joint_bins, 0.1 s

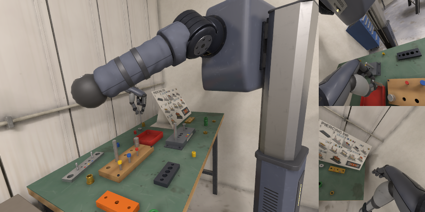R joints 37 126 -38 126 107 -42 15, 378 -447 1212, 0 0 -100, 100 0 0, 96, tips 15 -12 123, 21 106 124, 4 106 125, -13 107 122, -28 104 102. L joints 42 56 -42 108 105 -100 -83, 385 248 1033, 0 1 -100, 63 78 1, 0, tips 15 -35 124, 16 -56 125, 7 -45 63, -10 -42 56, -22 -42 51. Torso joints 806. Base. Camera -240 598 1206, 78 -59 -21, -62 -78 -8

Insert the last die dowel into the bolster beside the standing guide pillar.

128 128 127 128 127 129 128 255 128 128 128 128 128 128 128 128 128 128 128 128 128 128 128 131 119 123 135 124 130 140 0 128 128 128 128 128 128 128 128 128 128 128 128 128 128 128 129 128 128 128
